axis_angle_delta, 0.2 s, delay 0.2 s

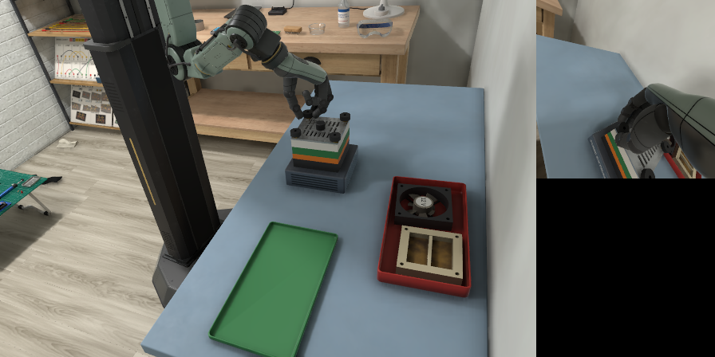R 459 -17 150, 1 -1 -100, 75 66 0, 20, tips 20 36 149, 31 75 150, 8 75 150, -13 48 80. Camera 876 -818 623, -46 66 -60, 86 50 -12

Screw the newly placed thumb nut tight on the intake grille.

position: 0.0 0.0 -0.1; rotation: 0.05 0.08 -1.00 7.0; gripper: 0.0; thumb: 0.2 2.2 -0.8; index: -0.2 -1.1 -0.5; middle: -0.1 -0.8 -0.4; ring: 0.0 0.0 -0.4
